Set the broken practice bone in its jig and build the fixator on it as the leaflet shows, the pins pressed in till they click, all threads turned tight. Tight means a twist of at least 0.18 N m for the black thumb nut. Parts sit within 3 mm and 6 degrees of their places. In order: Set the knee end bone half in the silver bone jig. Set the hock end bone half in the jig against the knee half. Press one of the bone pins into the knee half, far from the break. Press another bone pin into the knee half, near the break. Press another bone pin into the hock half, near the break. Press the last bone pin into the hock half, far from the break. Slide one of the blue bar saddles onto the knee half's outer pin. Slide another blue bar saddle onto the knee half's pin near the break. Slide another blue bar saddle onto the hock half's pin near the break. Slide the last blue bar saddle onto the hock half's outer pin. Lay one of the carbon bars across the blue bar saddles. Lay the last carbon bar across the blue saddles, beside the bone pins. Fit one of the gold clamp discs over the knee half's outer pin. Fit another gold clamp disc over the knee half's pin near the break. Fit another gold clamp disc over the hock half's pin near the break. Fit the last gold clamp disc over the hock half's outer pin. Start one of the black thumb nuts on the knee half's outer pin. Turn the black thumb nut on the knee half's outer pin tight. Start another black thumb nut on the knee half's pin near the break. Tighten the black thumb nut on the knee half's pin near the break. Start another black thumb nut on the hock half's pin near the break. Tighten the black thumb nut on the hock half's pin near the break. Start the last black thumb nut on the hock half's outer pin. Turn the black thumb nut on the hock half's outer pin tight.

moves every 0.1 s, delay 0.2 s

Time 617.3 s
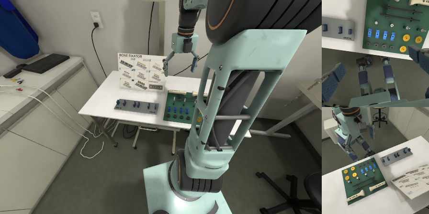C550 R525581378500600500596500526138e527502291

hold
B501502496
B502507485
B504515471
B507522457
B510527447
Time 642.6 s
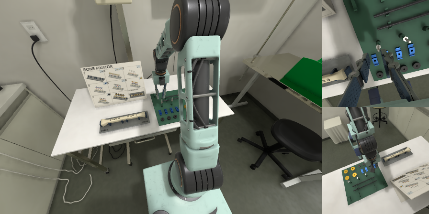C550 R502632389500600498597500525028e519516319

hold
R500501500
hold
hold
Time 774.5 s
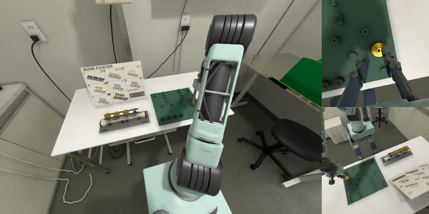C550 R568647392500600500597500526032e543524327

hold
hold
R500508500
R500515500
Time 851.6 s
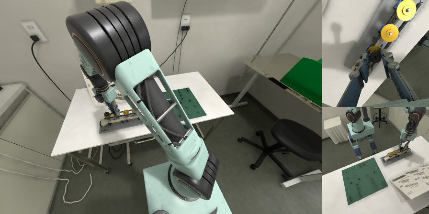C550 R430630352500600500579500439027e481517296

R500500501500537500500
R500500500501525500500
R500500500501519500500
R500500500500517500500
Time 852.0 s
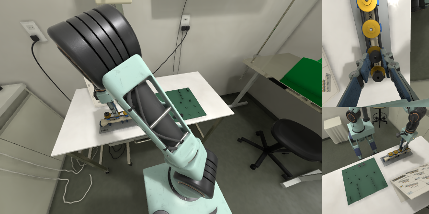C550 R430630352500600500528500404027e478518293

R500500500500516500500
R500500500501519500500
R500500500501532500500e491504491
R500500501501545500500
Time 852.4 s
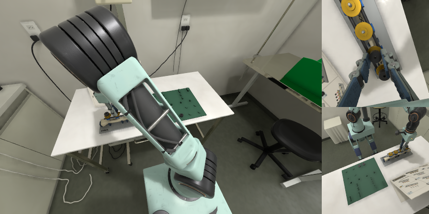C550 R430630352500600500502500400027e477518292

R500500501501550500500
R500500501501548500500
R500500500501531500500
hold
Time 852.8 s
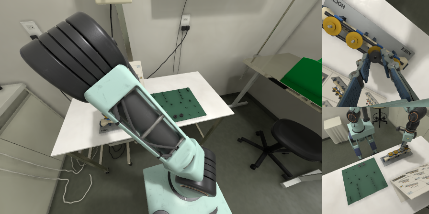C550 R429630352500600500441500419027e472521287

R500500500500502500500
hold
hold
R500500500500500500509
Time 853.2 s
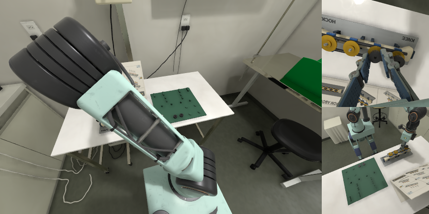C550 R429630352500600500427500432027e471521286

hold
R500500500500501500500
hold
hold
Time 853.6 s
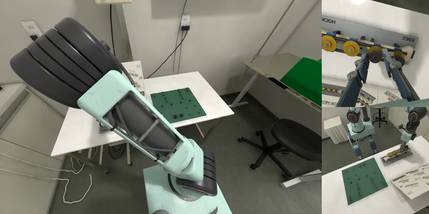C550 R429630352500600500426500432037e471521286

R500500500500478500500
R500500500500456500500
R501500500500449500500
R500500500499448499500
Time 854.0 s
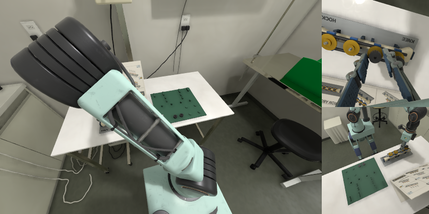C550 R429630352500600500443500418037e473520288

R500500500499448499500
R500500500499448500500
R500500500499448500500
R500500500499448500500
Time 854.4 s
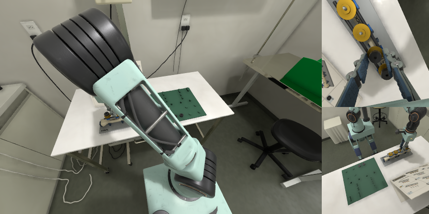C550 R430630352501600500517500401037e478518293

R500500500499449500500
R500500500499449500500
R500500500500449500500
R500500500500448500500
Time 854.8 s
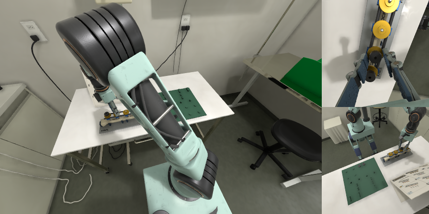C550 R430630352501600500582499442037e482517297

R500500500499448500500
R500500500499448500500
R501500500499448499500
R500500500500448499500
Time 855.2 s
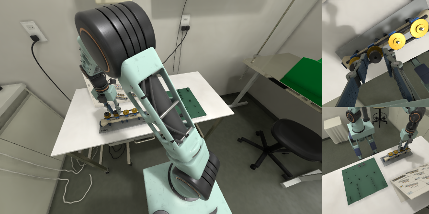C550 R430630352501600500599499516037e486517301

R500500500500448500500
R500500500499448500500
R500500500499448500500
R500501500499449500500
